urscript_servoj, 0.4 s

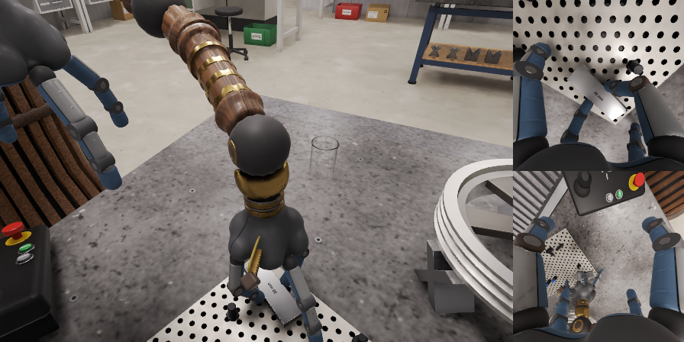R joints 45 69 -71 116 78 -115 -26, 613 -197 315, 0 0 -100, 0 100 0, 195, tips 0 -110 179, 109 0 179, 0 109 179, -109 0 179. L joints -6 69 -81 30 70 -69 99, 873 -69 32, 11 -6 -99, -47 -88 0, 37, tips 0 28 178, 115 0 177, 1 -28 178, -124 0 174. Torso joints 284. Camera 1018 -362 535, -40 69 -60, 87 49 -2
servoj([0.7929, 1.2089, -1.2353, 2.0163, 1.3584, -2.0145, -0.4578]) # right
rq_move(0) # right
set_thumb([0.000, -0.110, 0.179]) # right
set_index([0.109, 0.000, 0.179]) # right
set_middle([0.000, 0.109, 0.179]) # right
set_ring([-0.109, 0.000, 0.179]) # right
servoj([-0.1063, 1.2096, -1.4116, 0.5260, 1.2293, -1.2110, 1.7329]) # left
rq_move(207) # left
set_thumb([0.000, 0.028, 0.178]) # left
set_index([0.115, 0.000, 0.177]) # left
set_middle([0.001, -0.028, 0.178]) # left
set_ring([-0.124, 0.000, 0.174]) # left
set_torso([0.284])

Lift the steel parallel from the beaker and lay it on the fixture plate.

servoj([0.7922, 1.2091, -1.2352, 2.0150, 1.3584, -2.0144, -0.4586]) # right
servoj([-0.1168, 1.2100, -1.4081, 0.5047, 1.2320, -1.2089, 1.7305]) # left
rq_move(200) # left
set_thumb([0.000, 0.031, 0.178]) # left
set_index([0.116, 0.000, 0.177]) # left
set_middle([0.001, -0.032, 0.178]) # left
set_ring([-0.124, 0.000, 0.175]) # left
